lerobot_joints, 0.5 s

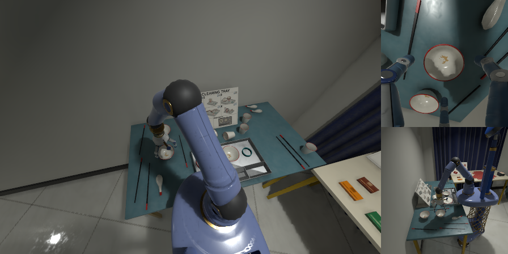R joints -24 35 5 111 -6 34 -50, 442 205 896, 0 -1 -100, 10 99 -1, 125, tips 0 -71 147, 61 35 147, -61 35 147. Torso joints 582. Base. Camera 13 134 1600, 61 -14 -78, -23 -97 0
{"j1.pos": -24.4, "j2.pos": 35.4, "j3.pos": 5.1, "j4.pos": 110.8, "j5.pos": -6.4, "j6.pos": 34.2, "j7.pos": -50.3, "grip.pos": 88, "thumb_x.pos": 0.0, "thumb_y.pos": -70.5, "thumb_z.pos": 146.9, "index_x.pos": 60.8, "index_y.pos": 35.4, "index_z.pos": 147.2, "middle_x.pos": -61.0, "middle_y.pos": 34.5, "middle_z.pos": 147.0, "t1.pos": 582.1, "forward.pos": 0.0, "left.pos": 0.0, "turn_left.pos": 0.0}

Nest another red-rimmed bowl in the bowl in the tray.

{"j1.pos": -25.0, "j2.pos": 42.7, "j3.pos": 4.3, "j4.pos": 110.1, "j5.pos": -7.5, "j6.pos": 27.7, "j7.pos": -49.4, "grip.pos": 88, "thumb_x.pos": 0.0, "thumb_y.pos": -71.2, "thumb_z.pos": 146.9, "index_x.pos": 60.8, "index_y.pos": 35.6, "index_z.pos": 147.2, "middle_x.pos": -61.6, "middle_y.pos": 34.4, "middle_z.pos": 146.9, "t1.pos": 582.1, "forward.pos": 0.0, "left.pos": -0.2, "turn_left.pos": 0.0}
